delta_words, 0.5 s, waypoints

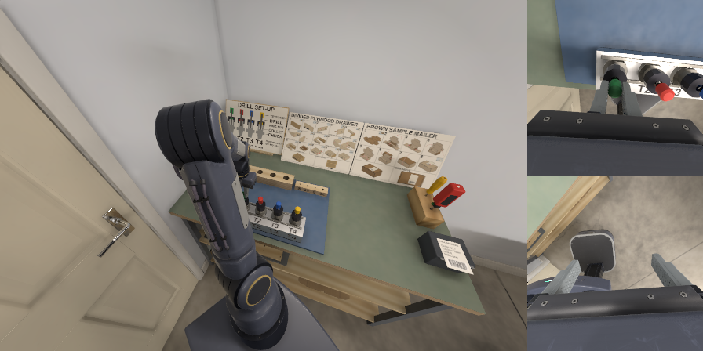R 503 400 -56, 0 100 0, 59 0 -80, 110. L -87 580 471, 0 100 0, 95 0 -30, 19. Base. Head 54 45. Camera 1597, 0 71 71, 100 0 0

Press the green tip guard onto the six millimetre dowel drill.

R near 2 L right 1 down 13 near 1 close 19 B500500500 E499500
